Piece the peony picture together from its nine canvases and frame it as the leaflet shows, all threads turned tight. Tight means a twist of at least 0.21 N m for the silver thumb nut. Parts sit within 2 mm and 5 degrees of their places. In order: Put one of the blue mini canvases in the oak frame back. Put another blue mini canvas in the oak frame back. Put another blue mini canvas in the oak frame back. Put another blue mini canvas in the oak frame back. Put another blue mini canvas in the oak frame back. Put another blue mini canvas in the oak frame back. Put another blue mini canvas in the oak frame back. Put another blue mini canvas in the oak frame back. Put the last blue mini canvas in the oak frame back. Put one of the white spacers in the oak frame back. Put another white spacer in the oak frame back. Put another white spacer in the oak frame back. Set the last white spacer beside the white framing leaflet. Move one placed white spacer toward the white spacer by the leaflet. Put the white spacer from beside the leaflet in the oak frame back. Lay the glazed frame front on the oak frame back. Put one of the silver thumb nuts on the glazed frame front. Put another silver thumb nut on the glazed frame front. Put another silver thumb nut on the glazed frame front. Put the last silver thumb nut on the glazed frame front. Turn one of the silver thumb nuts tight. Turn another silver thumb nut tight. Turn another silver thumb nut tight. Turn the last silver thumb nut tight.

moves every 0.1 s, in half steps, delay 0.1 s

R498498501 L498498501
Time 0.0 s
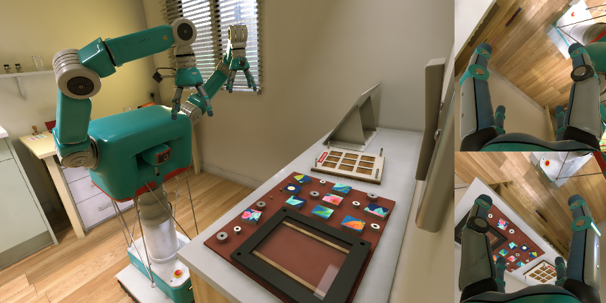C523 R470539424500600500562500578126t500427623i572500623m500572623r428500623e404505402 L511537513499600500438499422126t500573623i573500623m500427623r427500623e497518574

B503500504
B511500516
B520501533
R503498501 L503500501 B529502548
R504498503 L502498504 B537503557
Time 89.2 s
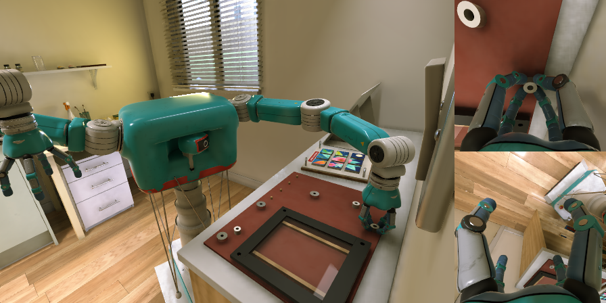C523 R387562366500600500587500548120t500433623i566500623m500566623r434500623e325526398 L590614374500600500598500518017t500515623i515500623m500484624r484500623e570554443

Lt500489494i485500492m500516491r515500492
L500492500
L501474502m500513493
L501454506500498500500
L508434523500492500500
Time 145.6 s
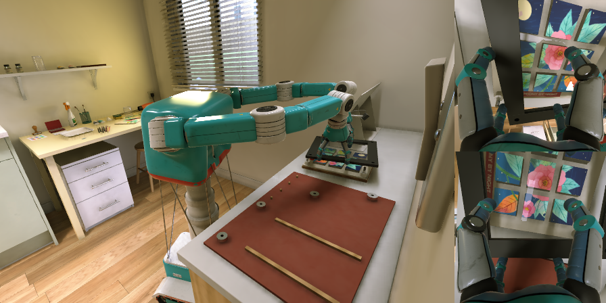C523 R596596455515595527527522406120t500433623i566500623m500566623r434500623e524548405 L616597493491599488525490404120t500567623i566500623m500433623r433500623e568549548

R503496557505514495500r515500503 L512498503496524501500
R502492540 L500494492496516501500
Rr514500502
Li475500503
hold
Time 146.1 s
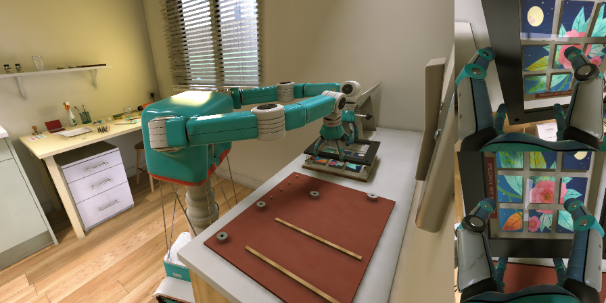C523 R596596462519595525517522404120t500433623i566500623m500567623r435500624e525548411 L621598497490599489514490401120t500567623i566500623m500433623r433500623e568550545

Rr513500502
hold
R502494517505496497500r512500502 L485496479
R498498516 L483500479
R496504515505496495500e500500494 L482504476
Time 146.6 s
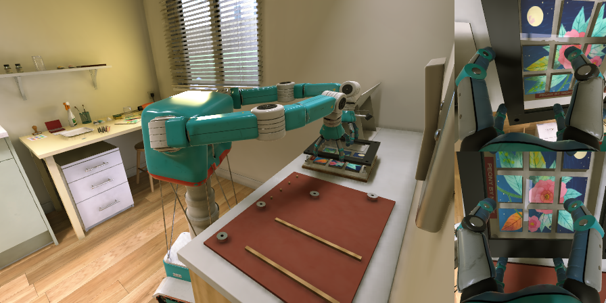C523 R596597462518595525516522404120t500433623i566500623m500567623r434500623e525548411 L621598497490599489514490401120t500567623i566500623m500433623r433500623e568550545

R496508515m500471503 L482508476
R500508516r512500503 L483510479
R501506519505496497500 L487510480496506501500
R501504519r511500503 L487506480
hold
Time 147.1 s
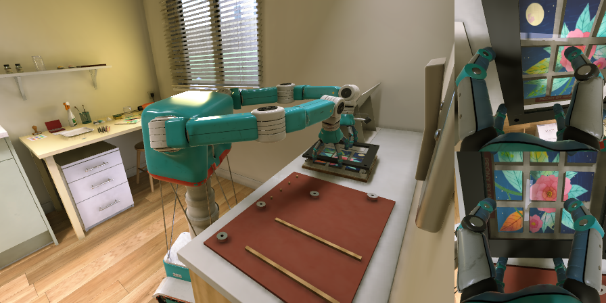C523 R596600462519595525516522404120t500433623i566500623m500567623r434500624e525549409 L620602496491599489513490401120t500567623i566500623m500433623r433500623e568551546

Rr511500502 Li476500503
hold
hold
R502500517 L487504480
R502506517 L485510479
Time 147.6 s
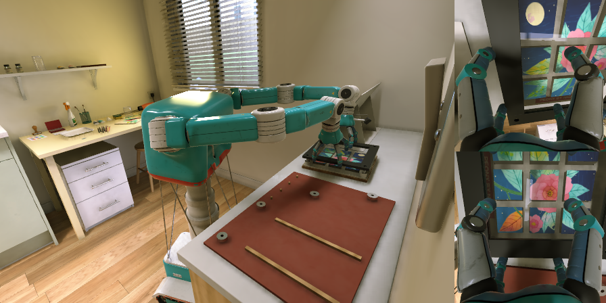C523 R596601462519595525515522404120t500433623i566500623m500567623r434500624e525550409 L620602496491599489513490401120t500567623i566500623m500433623r433500623e568552546

R502508517r510500502 L485510479
R501506519 L486506482
L486502482
hold
Li477500503
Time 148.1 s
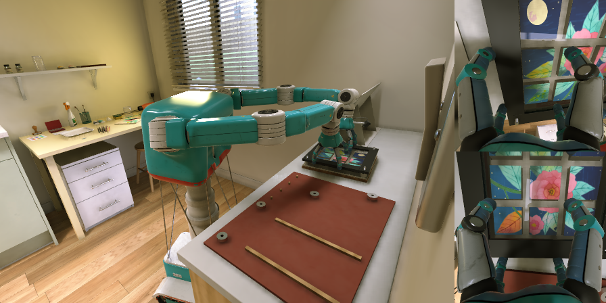C523 R596604462519595525515522404120t500433623i566500623m500567623r434500623e525551409 L620606496491599489513490401120t500567623i566500623m500433623r433500623e568554546

Lm500516502
hold
R502496517r509500502 L487498480
R500500516t500496500i505500500m500475505r505500503 L487502480t500504500i481500505m500512504r496500500
R495500511t500495500m500477506r503500503 L491502487t500505500i483500506m500510505r495500500
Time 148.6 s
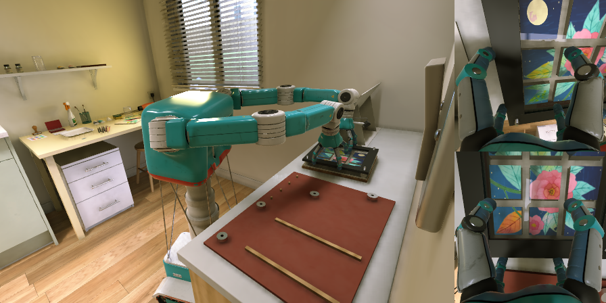C523 R596605462519595525515522404120t500433623i567500623m500567623r434500623e525552409 L620606496491599489513490401120t500567623i566500623m500433623r433500623e568554546

R491496504m500477506r502500503 L497500495i484500506m500510505
R486496496m500478505r501500501 L501496502i485500505m500509504
R486498492m500482504r497500499 L506498510i488500503m500506502
R489494493m500487503r494500498 L504496509i491500502m500502501
R493488496m500494501r494500498 L500488506i497500500m500494498
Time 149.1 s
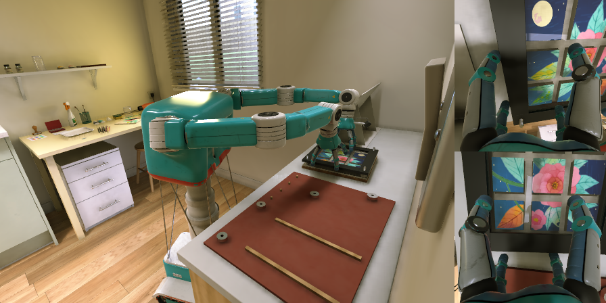C523 R593605460520594527517523404115t500428623i572500623m500557628r435500626e524552404 L622607497490599487512489401120t500572623i560500628m500439627r428500623e568554546

R489472493m500501500r496500498 L499468502i501500500m500490497
R479458484500500500500t500504500i496500500m500511497r501500499 L498444501t500495500i509500497m500494496r505500500
R453466460495500503500t500512500i488500500m500517495r510500499 L495416505t500496501i507500498m500498499r506500502
R426482436493500504500t500513500m500516495r511500500e466470410 L489398509t500486503i491500500m500516503r520500504
R413492423495500505500t500512499i490500499m500511496r510500499 L476392518t500498500i506500497m500500499r501500500
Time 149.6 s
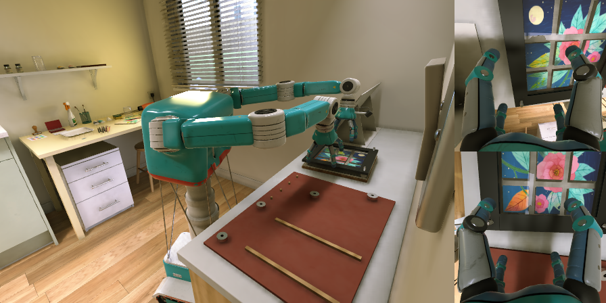C523 R585598454519595525518522404114t500436624i564500624m500563626r435500624e522548396 L622593499490599487511488401121t500568624i563500626m500433624r433500624e568549546

R407494421494500507500t500508500i490500500m500506498r510500500 L463396531502500499500t500495500i499500500m500506501r506500501
R409496424492500506500t500506500i489500500r511500500 L449422550t500488500i488500501m500516501r516500501
R413498425492500506500t500505500i488500500r512500500 L434448561503500497500t500503499i505500498m500495498r495500498
R413498425494502507500t500504500i489500500r511500500 L422474572505500497500i507500497
R411498422494502507500t500504500i489500500r511500500e428480429 L415488578504500499500t500510498
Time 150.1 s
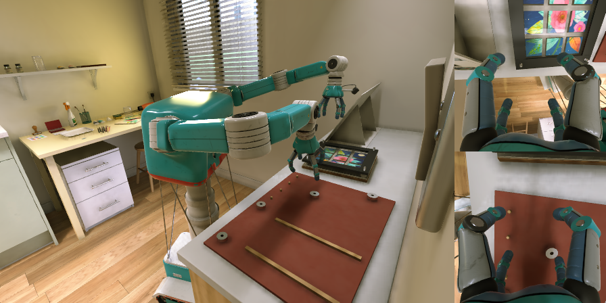C523 R561598432515597519516517403110t500448623i548500623m500572623r451500623e507543370 L608572511492599490511491401103t500560625i558500626m500443626r444500626e565537564

R408496419492500506500t500505500i488500500r512500500e421478433 L412496580502500499500
R407496421492500506500t500505500i488500500r512500500 L412498580503500497500
R408498419492500506500t500506500i488500500r512500500 L412500582505500497500
R410498420492500506500t500506500i494500500r506500500 L412496580504500499500
R407498421492500506500t500506500i494500500r506500500 L412498582504500499500
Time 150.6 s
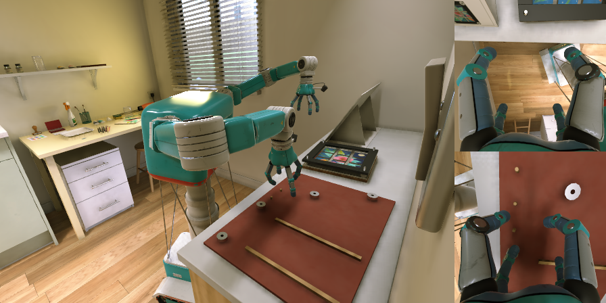C523 R535598410510599513515511402103t500455623i532500624m500572623r468500624e484539352 L585572533496600494511494401119t500567623i567500623m500434623r434500623e552535594

R407496421492502506500t500509500r504500500 L414498582505500497500
R407496421492502506500t500512500 L414498582505500497500
R409498422492500506500t500512500 L412496580502500499500
R410498420492500506500t500505498i491500497m500489502r509500497 L415496576502500499500
R408498419494500507500t500502500i499500500m500499500r501500500 L422496572505500497500
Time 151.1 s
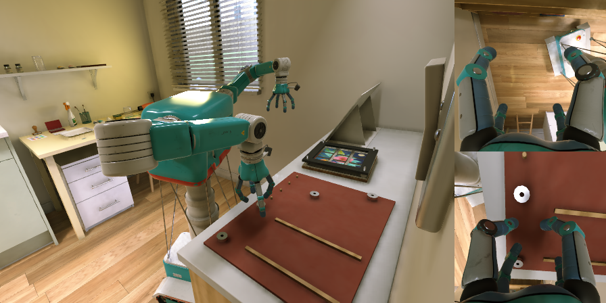C523 R510598388505600506514505401088t500470623i528500623m500572623r472500623e453535344 L561572556499600497511498401120t500567623i567500623m500434623r434500623e527531615

R413506425494500507500t500502500m500492499 L439498558
R419514431493500504500m500491499 L456498540502500499500e429496518
R442522447495500503500 L476498520
R465528468497502503500i501500500m500489499r499500500 L492498508
R485522486m500489500
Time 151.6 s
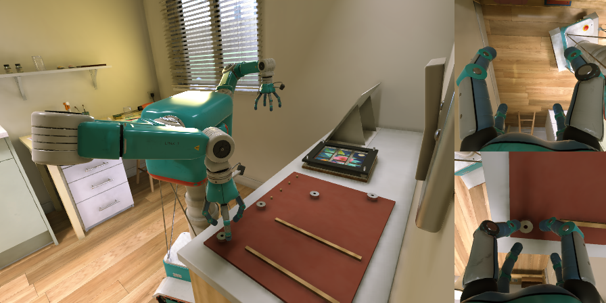C523 R489602371501600501513501401072t500472623i527500623m500558623r474500623e423531349 L548572567501600500511500401120t500567623i567500623m500434623r434500623e504528623

R495508497498500501500m500489500
Rm500488500
R500496500m500488500
Rm500488500
Rm500488500
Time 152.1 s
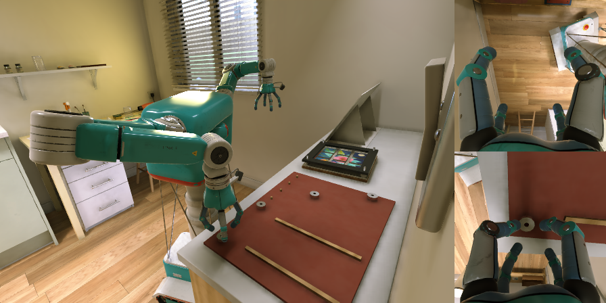C523 R488604370500600500513500401055t500473623i527500623m500541623r473500623e422530349 L548572567500600500511500401120t500567623i567500623m500434623r434500623e503528623

R497506503500506500500m500488500
R495518505501514498500t500508497i490500496m500491497r510500496
R495530505501514498500t500501500i501500500m500502500r499500500
R495536505500510500500t500500501i499500500m500499500r501500500
R497534503500506500500t500501502i499500502m500491502r501500502
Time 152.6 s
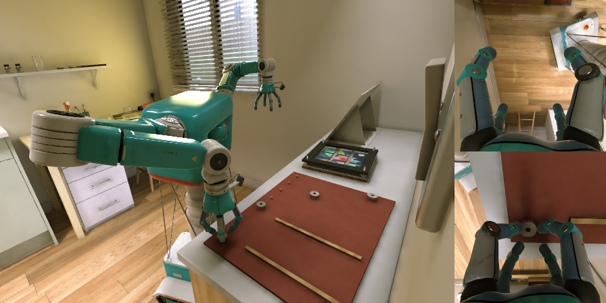C523 R487609370501600500505500400041t500476622i524500622m500531622r477500622e422531349 L548572567500600500511500401120t500567623i567500623m500434623r434500623e504528623

R498524501t500504501m500489501
R498514501t500506500i496500500m500488500r504500500
Rt500506500i494500500r506500500
Rt500502499i497500499m500497499r503500499
Rt500506497i492500497m500492496r508500497
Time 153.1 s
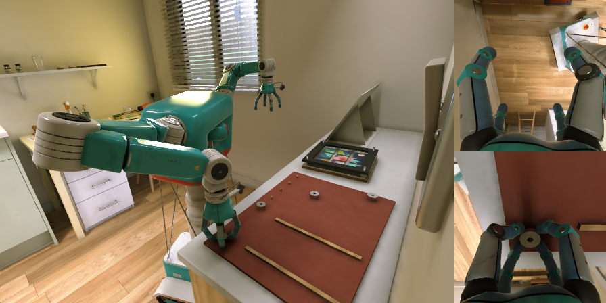C523 R487614371501600500503500400027t500480624i521500623m500521624r479500624e425532348 L548572567500600500511500401120t500567623i567500623m500434623r434500623e504528623

Rt500510495i487500494m500485493r514500494
Rt500512494i484500492m500483491r517500492
Rr516500492
R500480500m500484492
R500458500t500510495i486500493
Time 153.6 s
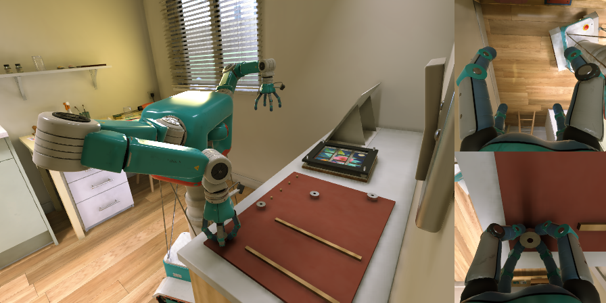C523 R487614371501600500503500400024t500481623i519500622m500519622r481500623e425532348 L548572567500600500511500401120t500567623i567500623m500434623r434500623e504528623

R509438513m500485493
R525424530499498502500
R544434551501494502500
R562458571502492501500
R571480581500492500500e630510479
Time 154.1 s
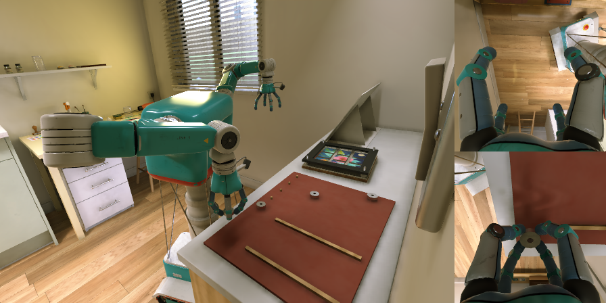C523 R494598379500600500506500400024t500481622i519500622m500519622r481500622e429531347 L548572567500600500511500401120t500567623i567500623m500434623r434500623e504528623

R573492584500492500500e641508493
R575496584500490500500
R572500586500490500500
R572498586500492500500
R572496586500492500500
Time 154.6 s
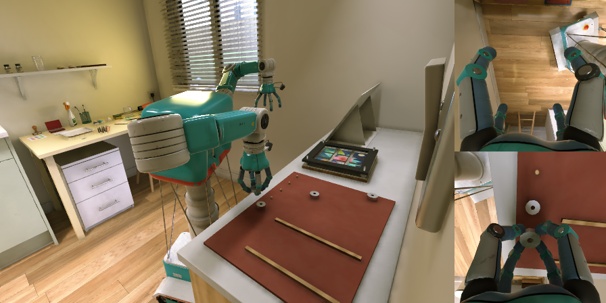C523 R515597402500600500514500401024t500481622i519500622m500519622r481500622e467535346 L548572567500600500511500401120t500567623i567500623m500434623r434500623e503528623

R574496586501490498500
R572498586501490498500e603506563
R572498586500492500500e595502571
R573498584500492500500e587506577
R573498584501490498500e574504578
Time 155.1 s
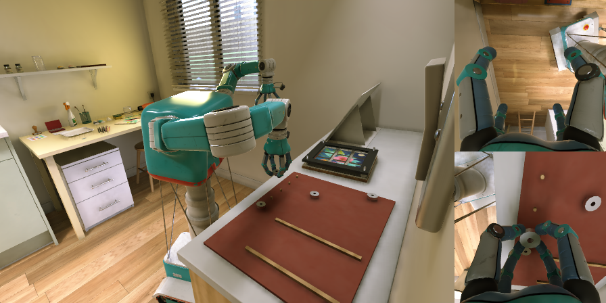C523 R536597426499600499522500403024t500481622i519500622m500519622r481500622e498537362 L548572567500600500511500401120t500567623i567500623m500434623r434500623e504528623

R572498586502490499500
R574498586501492498500
R574494586501492498500
R572498586501490498500
R572498586501490498500
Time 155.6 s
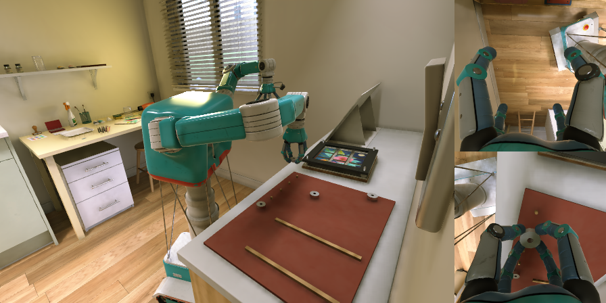C523 R557597449499600500531500405024t500481622i519500622m500519622r481500622e517539386 L548572567500600500511500401120t500567623i567500623m500434623r434500623e504528623

R569500581501492498500
R565502574501492498500
R553508558501494498500
R535514540501496498500
R518510519
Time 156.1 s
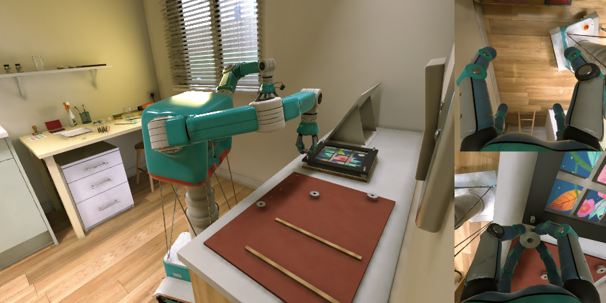C523 R574599468499600500537500407024t500481622i519500622m500519622r481500622e525544415 L548572567500600500511500401120t500567623i567500623m500434623r434500623e504528623

R505502505
R500498500
hold
hold
R499506502
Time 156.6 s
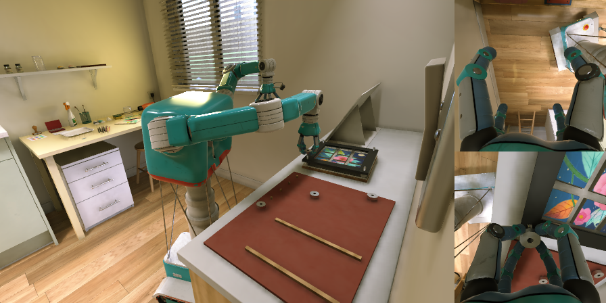C523 R576600470500600500538500407024t500481622i519500622m500519622r481500622e525545419 L548572567500600500511500401120t500567623i567500623m500434623r434500623e504528623

R499516504e501506504
R499516504e501506504
R498512501e501504502
hold
hold
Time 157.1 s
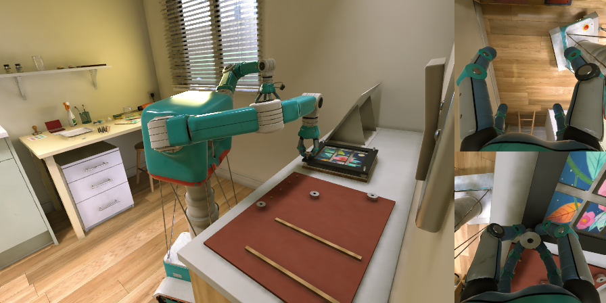C523 R576603470500600500538500407024t500481622i519500622m500519622r481500622e525546419 L548572567500600500511500401120t500567623i567500623m500434623r434500623e504528623

hold
hold
R498498499
R500494500
R498494499
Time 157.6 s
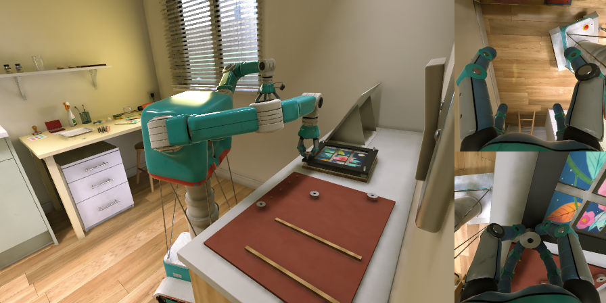C523 R576603470500600500538500407024t500481622i519500622m500519622r481500622e525546419 L548572567500600500511500401120t500567623i567500623m500434623r434500623e504528623

R496494499
hold
R498498499
R498502499
R500506500
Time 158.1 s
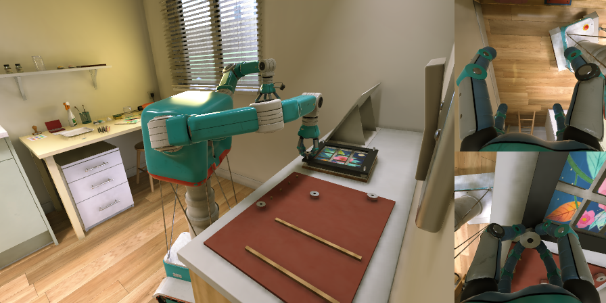C523 R576602470500600500538500407024t500481622i519500622m500519622r481500622e525546419 L548572567500600500511500401120t500567623i567500623m500434623r434500623e504528623

R500506500
R498504501
hold
R500498500
hold
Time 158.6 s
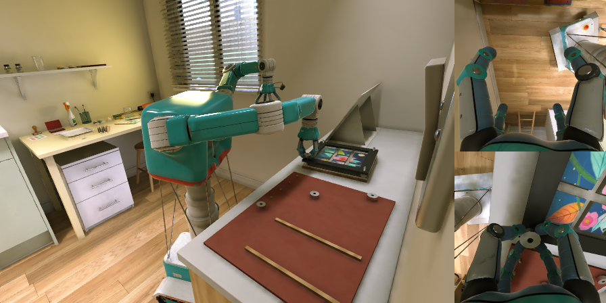C523 R576604470500600500538500407024t500481622i519500622m500519622r481500622e525547419 L548572567500600500511500401120t500567623i567500623m500434623r434500623e504528623

hold
R498500499i485500493m501486494
R498504499t500508497i489500495m500489496r512500495
R498504499t500503499i496500499m500496499r504500499
Rt500499500i501500500m500501500r499500500
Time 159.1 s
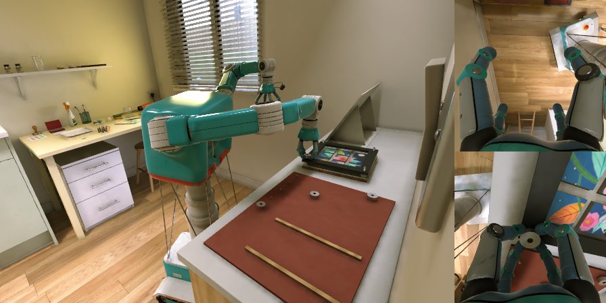C523 R576605470500600500538500407024t500481623i519500622m500519623r481500622e525547419 L548572567500600500511500401120t500567623i567500623m500434623r434500623e504528623

Rt500498500i502500500m500502500r498500500
Rt500497500i503500500m500503500r497500500
R500496500t500496500i504500500m500504500r497500500
R499490502r497500500
R498482501m500503500
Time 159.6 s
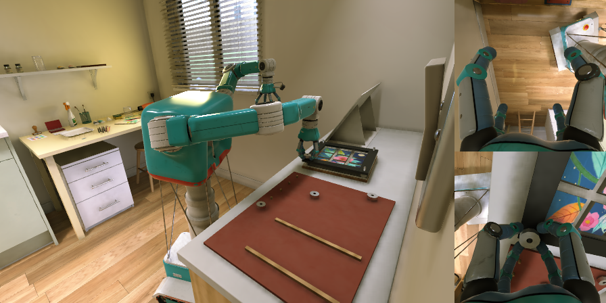C523 R576605470500600500538500407033t500477623i523500623m500523623r477500623e525547419 L548572567500600500511500401120t500567623i567500623m500434623r434500623e504528623

R498474501t500498500i502500500m500502500r498500500
R500466500m500502500r498500500
R500468500i502500500
R498478499
hold
